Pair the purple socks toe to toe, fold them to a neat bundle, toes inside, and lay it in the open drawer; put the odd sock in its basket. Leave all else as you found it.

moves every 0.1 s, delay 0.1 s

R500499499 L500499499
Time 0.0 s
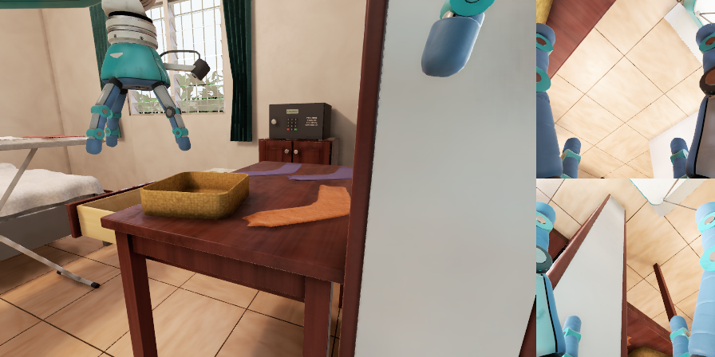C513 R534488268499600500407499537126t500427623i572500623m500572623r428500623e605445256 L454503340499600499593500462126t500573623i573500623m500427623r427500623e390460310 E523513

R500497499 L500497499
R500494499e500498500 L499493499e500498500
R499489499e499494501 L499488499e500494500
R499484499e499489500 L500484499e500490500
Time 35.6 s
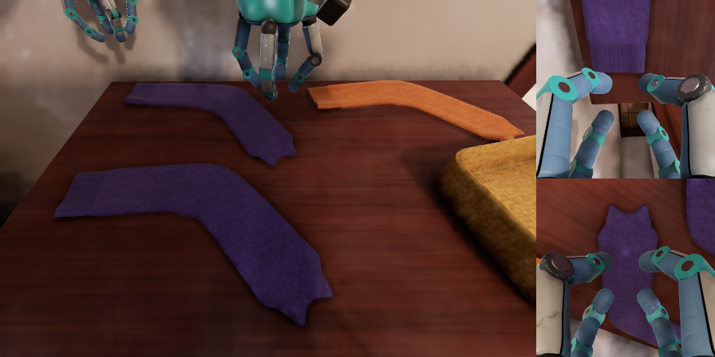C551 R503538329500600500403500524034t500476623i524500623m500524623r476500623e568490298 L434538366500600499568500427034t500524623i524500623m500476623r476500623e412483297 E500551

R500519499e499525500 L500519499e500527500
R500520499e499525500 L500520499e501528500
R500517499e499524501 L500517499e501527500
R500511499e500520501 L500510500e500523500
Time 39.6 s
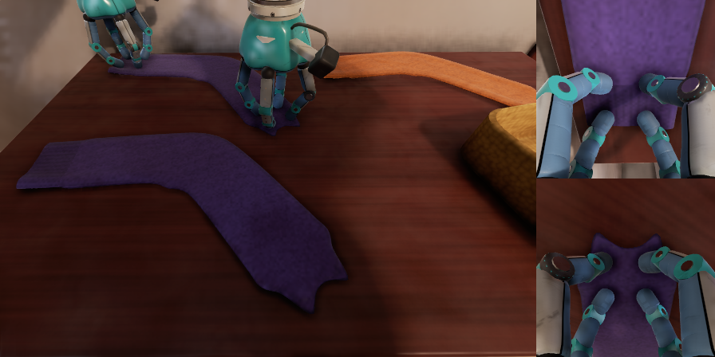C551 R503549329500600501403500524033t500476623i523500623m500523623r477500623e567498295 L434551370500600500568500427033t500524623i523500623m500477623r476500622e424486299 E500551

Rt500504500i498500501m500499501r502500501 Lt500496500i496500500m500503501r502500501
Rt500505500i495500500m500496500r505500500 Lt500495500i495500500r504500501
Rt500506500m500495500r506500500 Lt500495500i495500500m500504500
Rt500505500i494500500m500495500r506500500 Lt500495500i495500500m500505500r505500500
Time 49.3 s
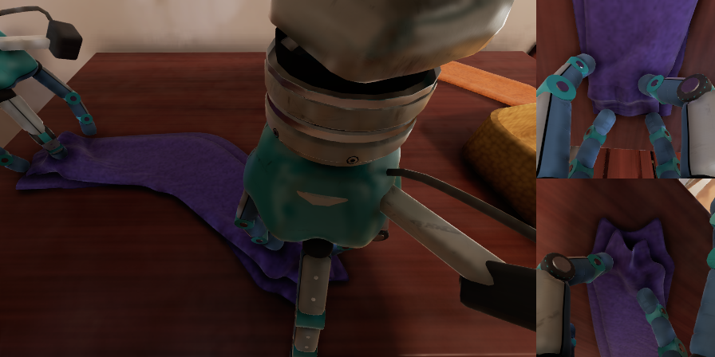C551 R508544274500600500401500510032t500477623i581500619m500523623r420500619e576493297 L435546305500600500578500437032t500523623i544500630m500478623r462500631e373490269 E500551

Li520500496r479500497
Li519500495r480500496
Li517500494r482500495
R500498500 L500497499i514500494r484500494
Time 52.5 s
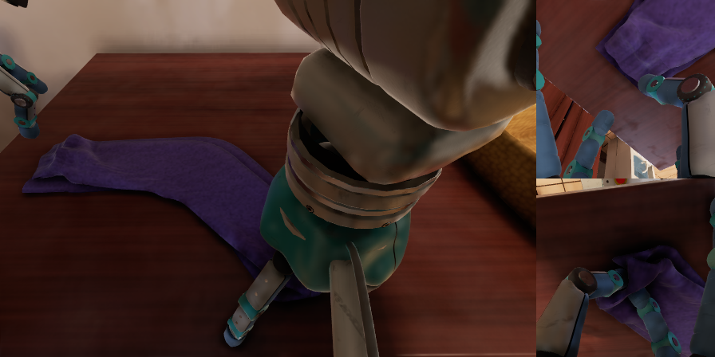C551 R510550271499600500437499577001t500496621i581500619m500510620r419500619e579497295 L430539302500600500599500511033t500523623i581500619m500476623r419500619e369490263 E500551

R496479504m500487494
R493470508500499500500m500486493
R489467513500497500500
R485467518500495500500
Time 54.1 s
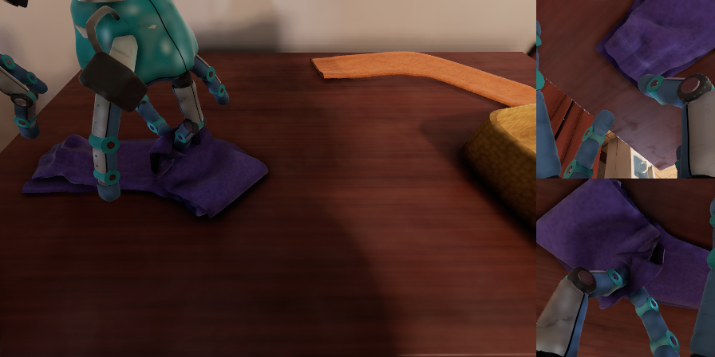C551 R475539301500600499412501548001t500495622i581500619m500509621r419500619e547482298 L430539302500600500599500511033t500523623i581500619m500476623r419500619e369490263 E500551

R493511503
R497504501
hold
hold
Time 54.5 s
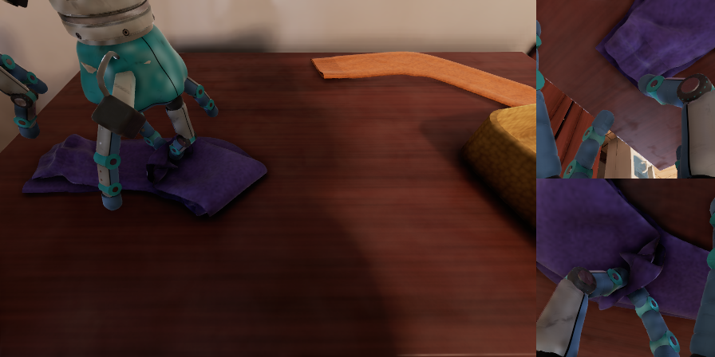C551 R472545303501600500411501546001t500495622i581500619m500509621r419500619e543484296 L430539302500600500599500511033t500523623i581500619m500476623r419500619e369490263 E500551

hold
hold
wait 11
Rt500493500m500510502
Rt500485501
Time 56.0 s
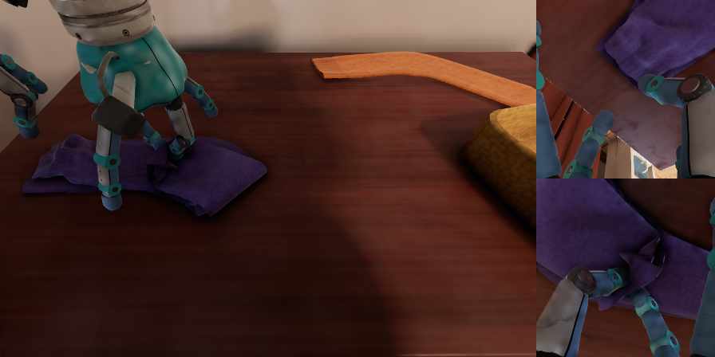C551 R472545303500600500411500546001t500495622i581500619m500509621r419500619e544484296 L430539302500600500599500511033t500523623i581500619m500476623r419500619e369490263 E500551

Rt500484502m500511502
Rt500488502m500510502
Rm500506501
Rm500504500
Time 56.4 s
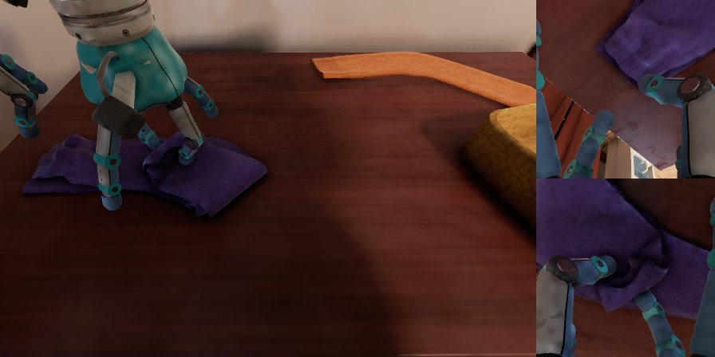C551 R472545303500600500411500546027t500479623i581500619m500519623r419500619e543484296 L430539302500600500599500511033t500523623i581500619m500476623r419500619e369490263 E500551

hold
hold
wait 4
R493498503t500487500i480500505m500516500r520500505
R486493507t500471500i471500504m500529500r529500504
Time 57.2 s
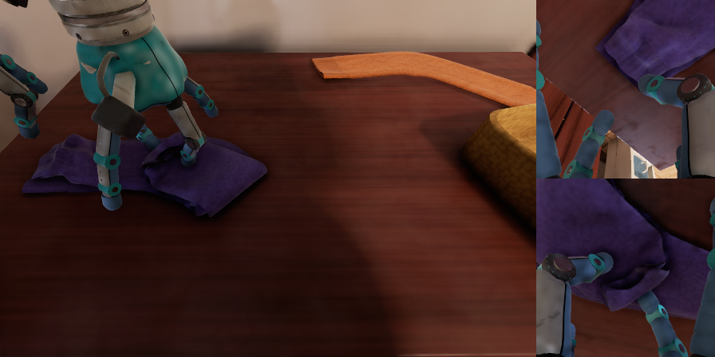C551 R472545303500600500411500546033t500477624i581500619m500523623r419500619e543484296 L430539302500600500599500511033t500523623i581500619m500476623r419500619e369490263 E500551

R488478506t500465499i483500502m500534500r517500502
R497464504t500466499i503500500m500533500r496500500
R516465503t500477499i515500499m500526499r485500499
R534475502t500487500i512500500e536490516
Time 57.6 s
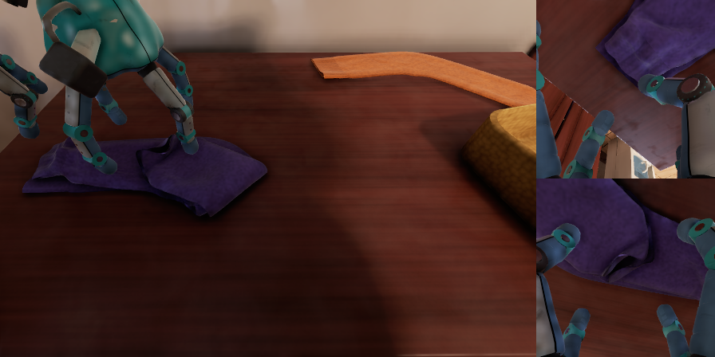C551 R468537305500600500411500546101t500441624i560500623m500556624r440500624e540480296 L430539302500600500599500511033t500523623i581500619m500476623r419500619e369490263 E500551

R545484502t500493500e547494516
R549491501t500497500r498500500
R550493500499500500500
R549493501
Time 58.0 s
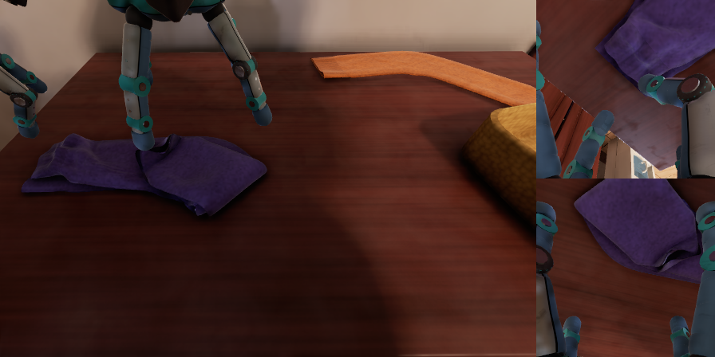C551 R486529307500600500411500546126t500427624i573500623m500572623r427500623e558477302 L430538302500600500599500511033t500523623i581500619m500476623r419500619e369489263 E500551

R549494502
R549494501
R549493501
R549493501
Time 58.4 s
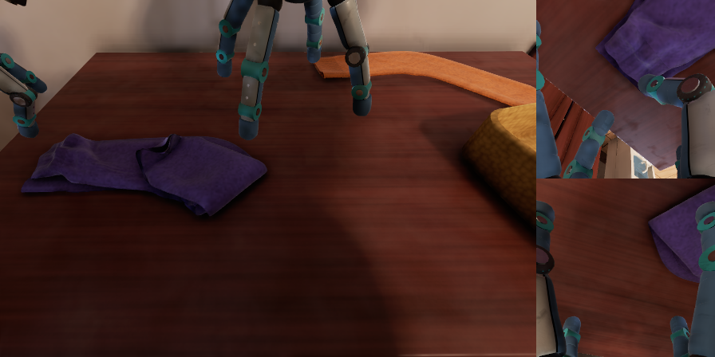C551 R508526308500600500411500546126t500427623i573500623m500572623r427500623e580477303 L430538302500600500599500511033t500523623i581500619m500476623r419500619e369489263 E500551

R549493501
R549493501
R549493501
R548493501
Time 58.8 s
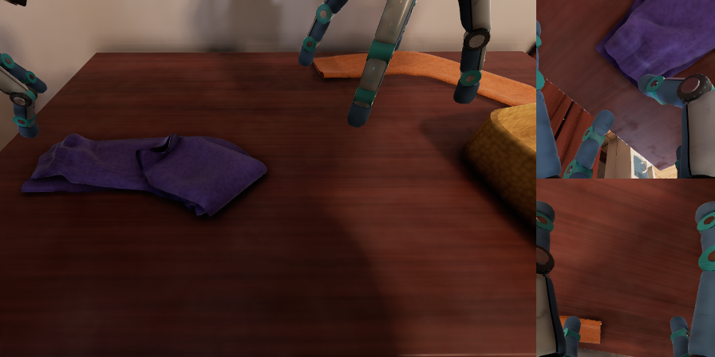C551 R529524309500600500411500546126t500427623i573500623m500572623r427500623e601475297 L430538302500600500599500511033t500523623i581500619m500476623r419500619e369489263 E500551

R546493501
R543494501
R533495501
R522496500
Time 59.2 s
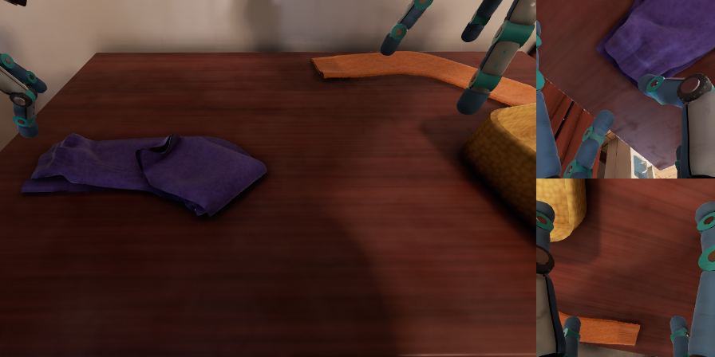C551 R550521309500600500411500546126t500427623i573500623m500572623r427500623e619471288 L430538302500600500599500511033t500523623i581500619m500476623r419500619e369489263 E500551

R511498500
hold
hold
hold
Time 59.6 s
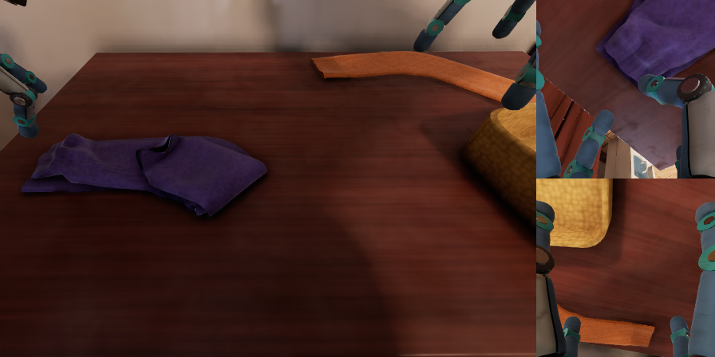C551 R556521310500600500411500546126t500427623i573500623m500572623r427500623e623469284 L430538302500600500599500511033t500523623i581500619m500476623r419500619e369489263 E500551

L503507500
L505517500
L504522500
L502522500
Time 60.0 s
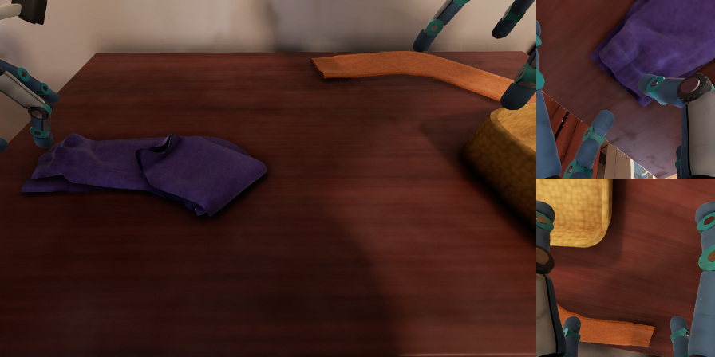C551 R556521310500600500411500546126t500427623i573500623m500572623r427500623e623469284 L432543302500600500599500511033t500523623i581500619m500476623r419500619e370492264 E500551

L501519500
L500516499
L500508499
hold
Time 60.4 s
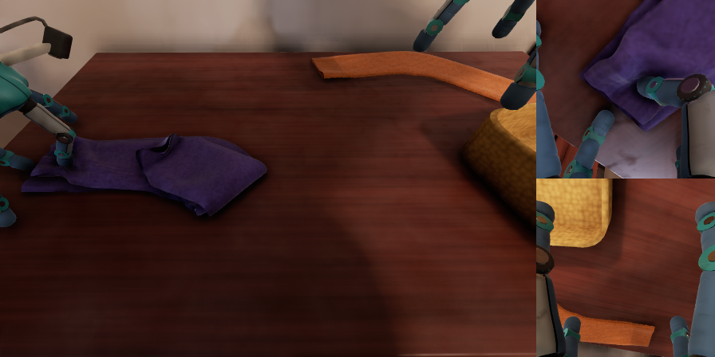C551 R556521310500600500411500546126t500427623i573500623m500572623r427500623e623469284 L432551302500600500599500511031t500521622i581500619m500476623r419500619e372496262 E500551

hold
hold
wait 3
Lt500489502m500508501
Lt500484499m500513497
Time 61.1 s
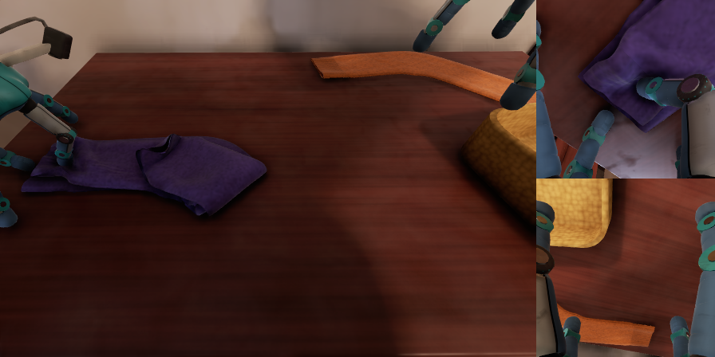C551 R556521310500600500411500546126t500427623i573500623m500572623r427500623e623469284 L432551302501600500599499511031t500521622i581500619m500477623r419500619e372496262 E500551

Lt500483497m500514496
Lt500483493m500515494
Lm500513494
Lm500513494
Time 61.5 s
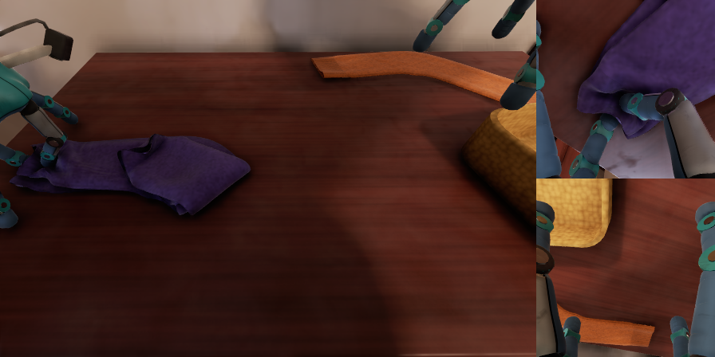C551 R556521310500600500411500546126t500427623i573500623m500572623r427500623e623469284 L432551302500600500599500511001t500502619i581500619m500488621r419500619e372496262 E500551

hold
L499502499m500514494
Lm500514493
hold
Lm500515493
hold
Lm500515492
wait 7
L501493499
L504483499
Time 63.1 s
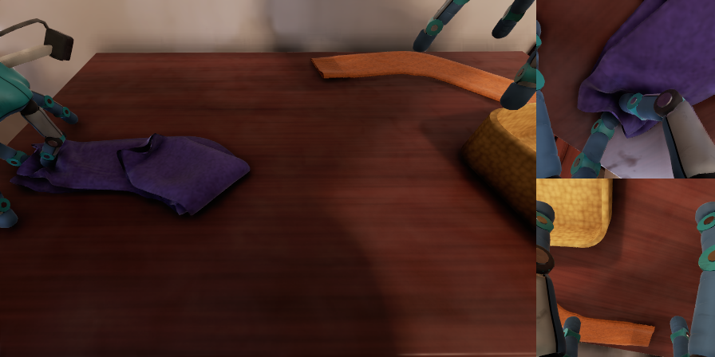C551 R556521310500600500411500546126t500427623i573500623m500572623r427500623e623469284 L432551302500600500599500511000t500503620i581500619m500489622r419500619e372496262 E500551

L508473500m500515492e502489511
L512467500500501500500
L517465501500504500500
R500499499 L523466501500506500500m500515491
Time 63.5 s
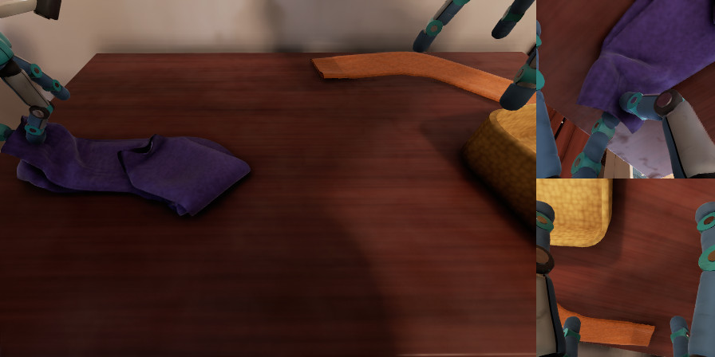C551 R556521310500600500411500546126t500427623i573500623m500572623r427500623e623469284 L436539302500600500600500510000t500503620i581500619m500489622r419500619e373493267 E500551

L529467502500507500500
L535470502500509500500e526487533
L540477502500512500500e529481535
L543484501499514500500e533478535
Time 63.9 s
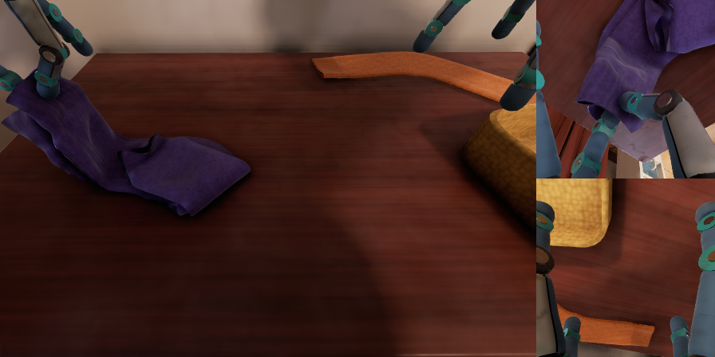C551 R556521310500600500411500546126t500427623i573500623m500572623r427500623e623469284 L450526304500600500600500497000t500503620i581500619m500489622r419500619e382489279 E500551

L544494497499513500500e535488529
L544502493500512500500e537500522
L542508488500511499500
L538512486500510499500
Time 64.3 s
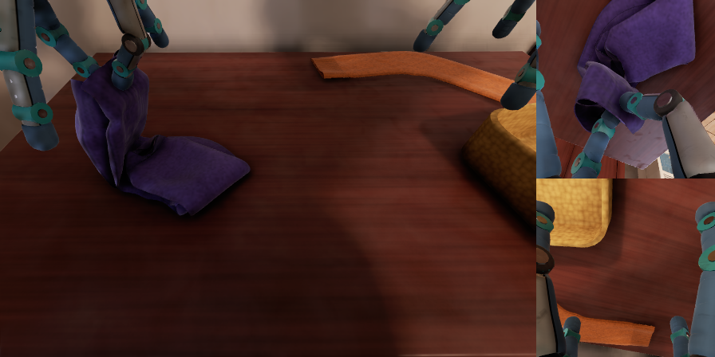C551 R556521310500600500411500546126t500427623i573500623m500572623r427500623e623469284 L470525302500600499597500477000t500503620i581500619m500489622r419500619e397483292 E500551

L532516486501508500500
L527519488501506500500
L522521490500505499500
L518522492500504499500
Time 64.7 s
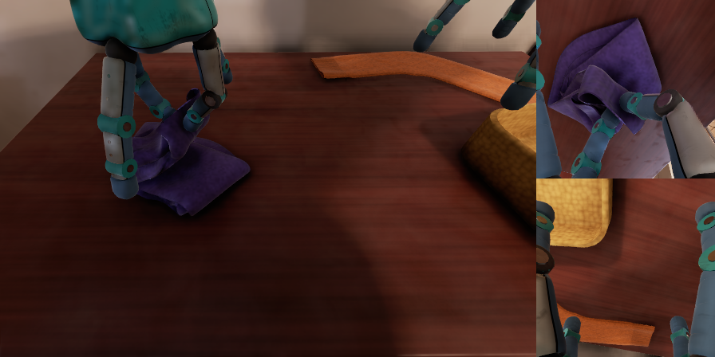C551 R556521310500600500411500546126t500427623i573500623m500572623r427500623e623469284 L483533297500600500594500466000t500503620i581500619m500489622r419500619e411489295 E500551

L514519493500504500500
L511515494500503500500
L506508497
hold
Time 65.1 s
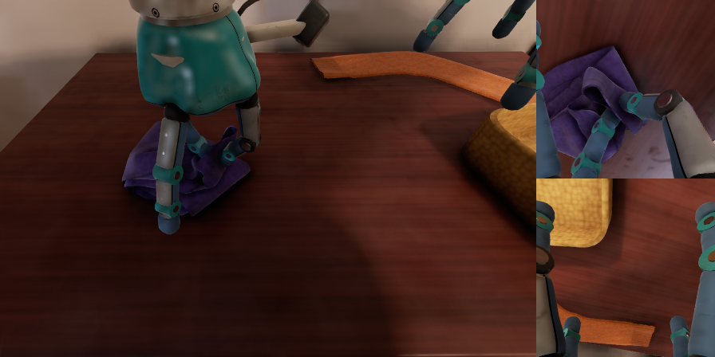C551 R556521310500600500411500546126t500427623i573500623m500572623r427500623e623469284 L489541294500600500592500462000t500503620i581500619m500489622r419500619e417494295 E500551

hold
L500498499
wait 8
Lt500507501m500495500
Lt500516502m500491500
Lt500517503m500490501
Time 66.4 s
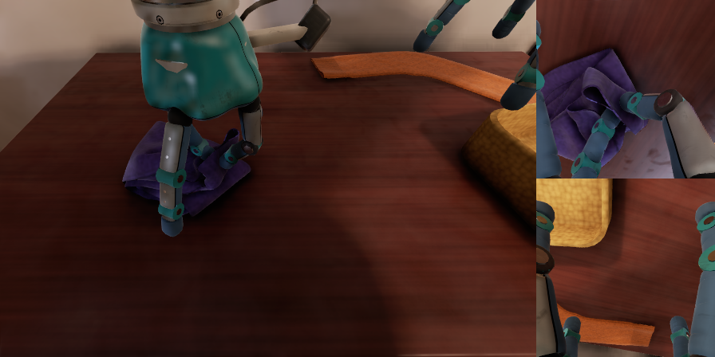C551 R556521310500600500411500546126t500427623i573500623m500572623r427500623e623469284 L489541294500600500592500462001t500504620i581500619m500489622r419500619e417494294 E500551

Lt500514502m500490501
hold
hold
hold
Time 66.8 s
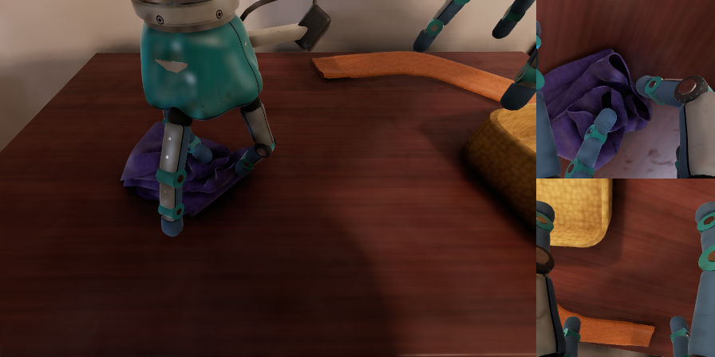C551 R556521310500600500411500546126t500427623i573500623m500572623r427500623e623469284 L489541294500600500592500462030t500522623i581500619m500479623r419500619e417494294 E500551

hold
hold
hold
hold
L508500495
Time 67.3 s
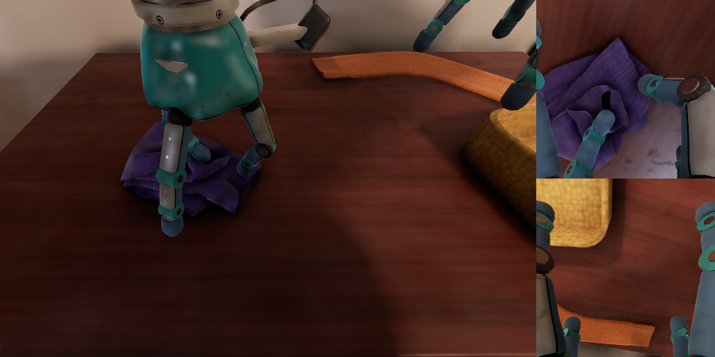C551 R556521310500600500411500546126t500427623i573500623m500572623r427500623e623469284 L489541294500600500592500462032t500523623i581500619m500477623r419500619e417494294 E500551

L516502491
L521502488
L523501487
L522493488
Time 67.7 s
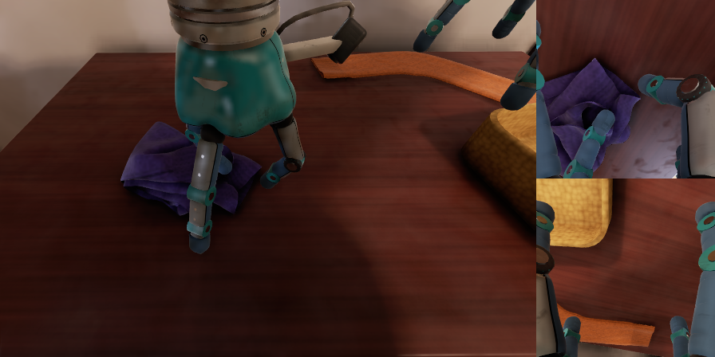C551 R556521310500600500411500546126t500427623i573500623m500572623r427500623e623469284 L496542291500600500592500462032t500523623i581500619m500477623r419500619e423496295 E500551

L517482490
L501469495
R498499499 L483462500
R489500498 L463470506e466482505
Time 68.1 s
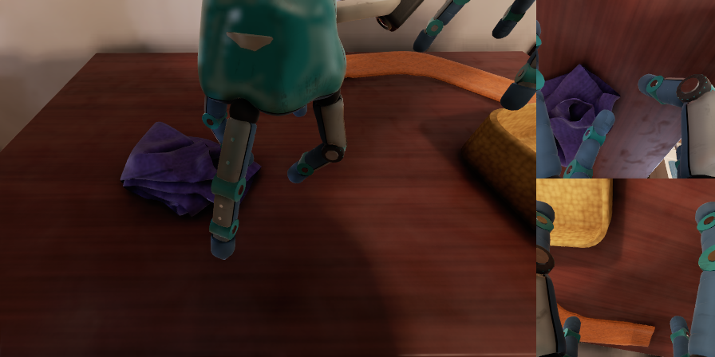C551 R556521310500600500411500546126t500427623i573500623m500572623r427500623e623469284 L500533288500600500592500462032t500523623i581500619m500477623r419500619e430494296 E500551

R479501497 L450482510e448475503
R465502496 L444489512e441475497
R455503494 L444490512
R449503494e458508525 L444489511
